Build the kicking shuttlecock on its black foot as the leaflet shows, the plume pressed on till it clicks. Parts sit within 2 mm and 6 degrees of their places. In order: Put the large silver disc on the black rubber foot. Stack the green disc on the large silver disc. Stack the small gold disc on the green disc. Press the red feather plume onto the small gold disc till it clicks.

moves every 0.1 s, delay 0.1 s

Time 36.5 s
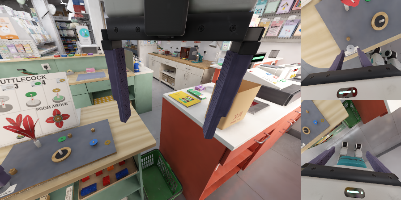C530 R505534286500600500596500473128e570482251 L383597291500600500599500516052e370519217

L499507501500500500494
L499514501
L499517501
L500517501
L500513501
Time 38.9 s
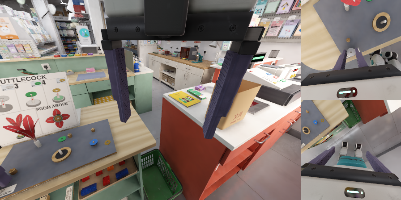C530 R505534286500600500596500473128e570482252 L383598293500600501598500518035e369519219

L533490534499485500500
L537499538500483499500
L538503539501483499500
L536503537501484500500
L529502530500487500500
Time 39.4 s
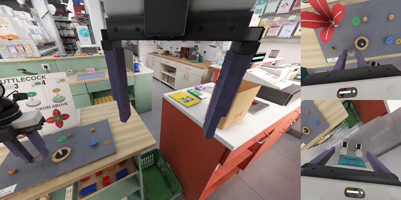C530 R505534286500600500596500473128e570482251 L402595312500600500589500546035e365526244

L521502521500490500500
L511501511
L503500503501499500500
hold
L500500500
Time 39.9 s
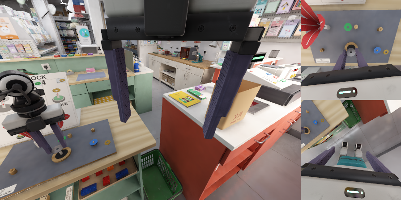C530 R505534286500600500596500473128e570482251 L410596320500600500582500557035e366539260

hold
L500503501
L500507502
L500512502
L500514501
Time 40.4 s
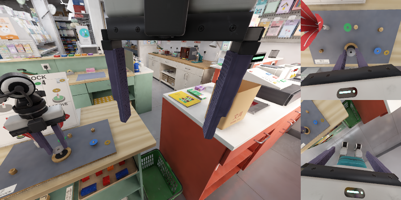C530 R505534286500600500596500473128e570482252 L410598320500600500583500556035e366539260

L500515500
L500513500
L500508500
hold
hold
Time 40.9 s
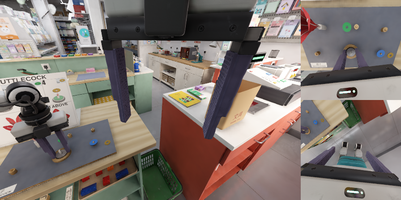C530 R505534286500600500596500473128e570482252 L410604320500600500583500556035e366538260

L499500500500500500511
hold
hold
hold
hold
hold
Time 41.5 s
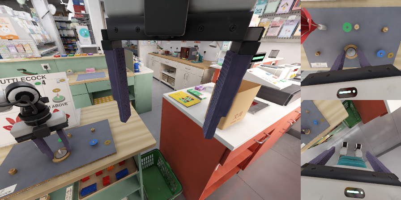C530 R505534286500600500596500473128e570482251 L410604320500600500583500556046e366538259

L500493500
L500481500
L499476502500496500500
L497481506500489500500
L494489509500484500500
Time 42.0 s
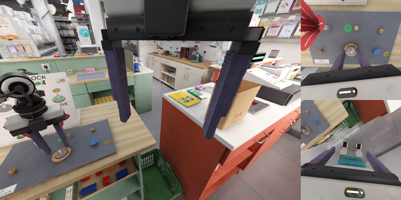C530 R505534286500600500596500473128e570482252 L409595322500600500578500563046e366539261

L493497510500483500500
L493501510500483500500
L494502510500483500500
L494502510500483500500
L493502510500483500500
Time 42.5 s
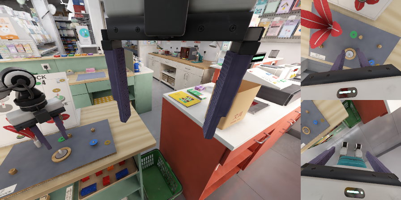C530 R505534286500600500596500473128e570482251 L405595327500600500553500585046e367543264

L493502510500483500500
L494502510500482500500
L494502510500482500500
L493501510500483501500
L493501510500483501500
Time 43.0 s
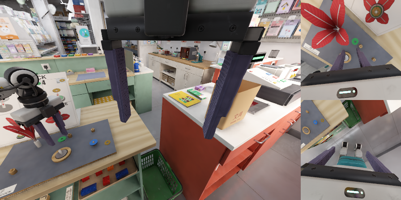C530 R505534286500600500596500473128e570482251 L402596332500600500525500597046e368545267

L494502510500483500500
L494502510500483500500
L494502510501483500500
L494501509501486500500e501500503
L496501507500489501500e502500505
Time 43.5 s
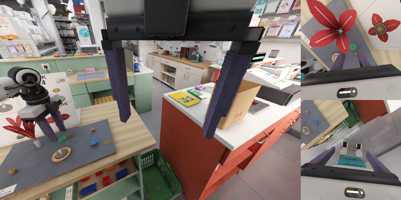C530 R505534286500600500596500473128e570482251 L398597338501600500490500599046e370549271

L498501504500493501500e501500502
hold
L499500500
hold
hold
L500511500500500500494
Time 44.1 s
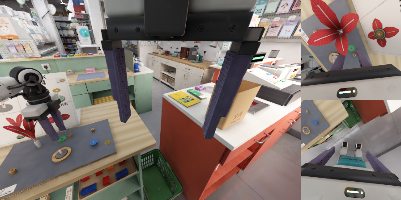C530 R505534286500600500596500473128e570482252 L398597339500600500484500599046e370549272

L500521501
L499520501
L499514500
L500507500
hold
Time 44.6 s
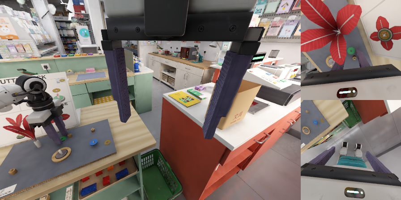C530 R505534286500600500596500473128e570482251 L397605339500600500484500599040e370549270

hold
L500502500500500499460
hold
hold
hold
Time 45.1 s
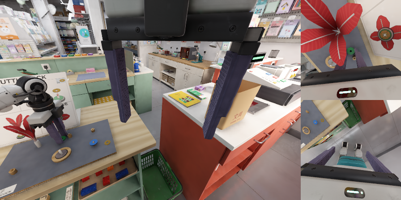C530 R505534286500600500596500473128e570482252 L397605339500600500484500599030e370549271

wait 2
L500490500
L502478498
L509473487
L518478475
L523488467
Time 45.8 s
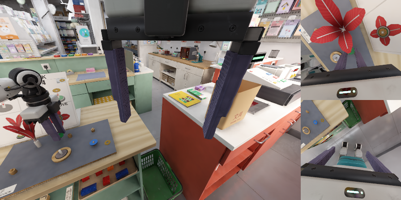C530 R505534286500600500596500473128e570482251 L400596335500600500484500599030e369547270

L525499464
L522503470
L516502479
L508501489
L502501496
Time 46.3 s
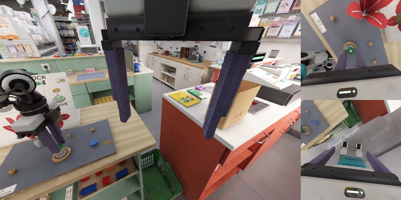C530 R505534286500600500596500473128e570482252 L411595320500600500484500599030e366540262

hold
hold
L500506500
L500511499
L499512499
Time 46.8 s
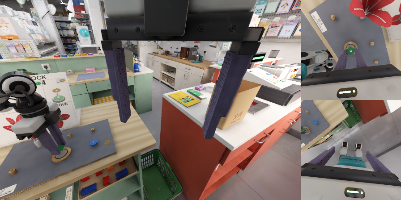C530 R505534286500600500596500473128e570482251 L411598320500600500484500599030e366539260

L499512500
L500511500
L501510500
L500506500
L500502500
